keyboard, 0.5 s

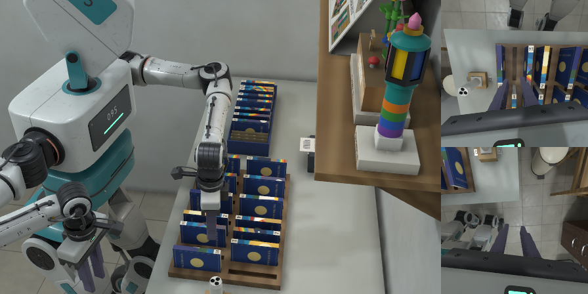R -310 1010 785, 0 100 0, -36 0 -93, 32. L -38 1059 987, -1 100 1, -1 -1 100, 32. Base. Camera 1191, -1 62 79, 100 1 0

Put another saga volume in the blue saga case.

L> a7 f9 s36 e8
